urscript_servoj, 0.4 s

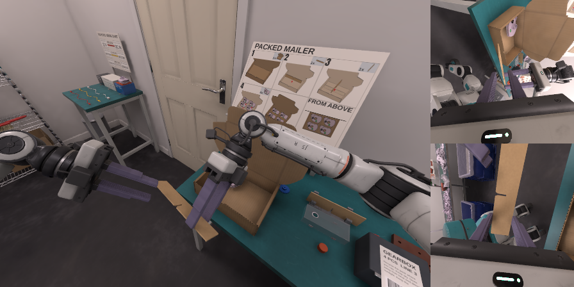R joints 68 23 -69 94 -68 87 22, 330 40 180, -52 48 -71, 52 -48 -71, 53. L joints 27 69 -25 115 121 -70 -119, 386 174 215, 3 -82 -57, 52 -48 71, 32. Torso joints 382. Base. Head 0 39. Camera 155 1 562, 77 1 -64, 1 -100 0
servoj([1.1824, 0.3931, -1.1981, 1.6414, -1.1821, 1.5195, 0.3863]) # right
rq_move(149) # right
servoj([0.4704, 1.2095, -0.4278, 2.0067, 2.1101, -1.2198, -2.0784]) # left
rq_move(191) # left
set_torso([0.382])
set_base([0.000, 0.000, 0.0000])
set_head([0.0076, 0.6892])

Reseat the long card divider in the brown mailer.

rq_move(158) # right
servoj([0.5053, 1.1203, -0.4844, 1.9587, 2.0334, -1.2281, -2.0761]) # left
rq_move(215) # left
set_base([0.000, 0.000, -0.0003])
